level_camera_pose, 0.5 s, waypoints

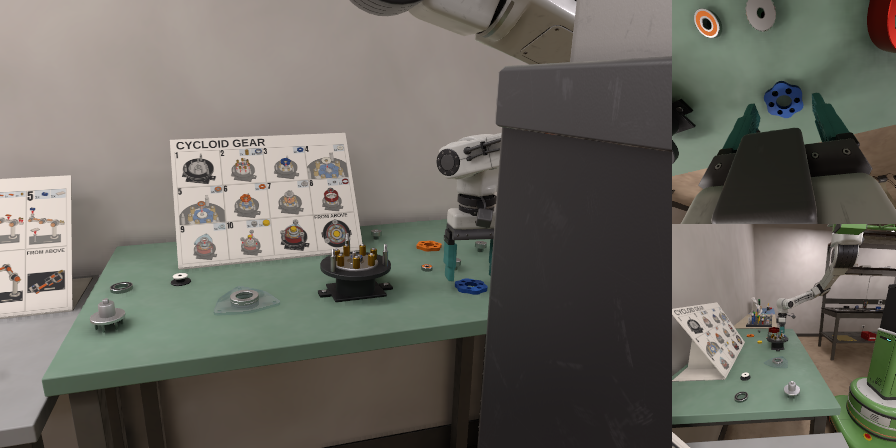R 256 356 893, 0 100 0, 100 0 7, 76. Base. Camera 389, 0 28 96, 100 1 0
R564589473500600500600500507076 B500500500

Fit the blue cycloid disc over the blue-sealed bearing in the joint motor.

R564593473500600500600500507036
